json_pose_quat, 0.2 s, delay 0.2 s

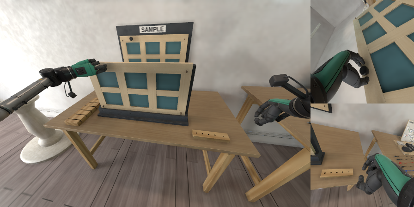R 533 -311 982, 17 27 -95, 88 -47 2, 8, tips 18 30 106, 18 63 108, 7 43 74, -10 40 66, -21 39 60. L 717 438 1122, 100 -2 -4, 1 99 -15, 42, tips 15 -18 124, 23 -75 126, 6 -76 125, -10 -41 66, -21 -39 59. Base. Head 10 24. Camera 168 16 1274, 82 16 -55, 17 -98 -3
{"right": {"position": [0.533, -0.311, 0.982], "rotation": [0.074, -0.847, -0.507, -0.143], "gripper": 0.008, "thumb": [0.018, 0.030, 0.106], "index": [0.018, 0.063, 0.108], "middle": [0.007, 0.043, 0.074], "ring": [-0.010, 0.040, 0.066], "little": [-0.021, 0.039, 0.060]}, "left": {"position": [0.717, 0.438, 1.122], "rotation": [0.691, -0.046, 0.719, -0.057], "gripper": 0.042, "thumb": [0.015, -0.018, 0.124], "index": [0.023, -0.075, 0.126], "middle": [0.006, -0.076, 0.125], "ring": [-0.010, -0.041, 0.066], "little": [-0.021, -0.039, 0.059]}, "base": [0.000, 0.000, 0.000], "head": [0.174, 0.420]}

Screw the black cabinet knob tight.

{"right": {"position": [0.533, -0.312, 0.982], "gripper": 0.009}, "left": {"position": [0.718, 0.438, 1.122], "rotation": [0.613, -0.327, 0.628, -0.350], "thumb": [0.016, -0.018, 0.124]}, "head": [0.172, 0.421]}
